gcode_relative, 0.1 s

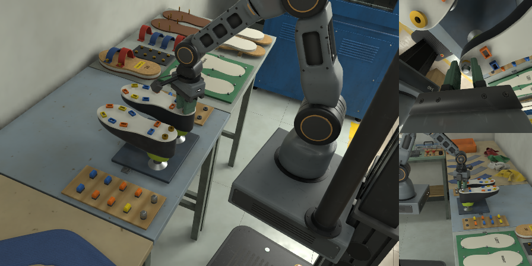R 430 56 169, -1 1 -100, 95 -30 -1, 24. Base. Camera -41 811 830, 36 -67 -65, -83 -55 10

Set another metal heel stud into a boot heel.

G91 G1 X-0.8 Y3.9 Z9.0 A0.0 B0.0 C0.9 S24.0
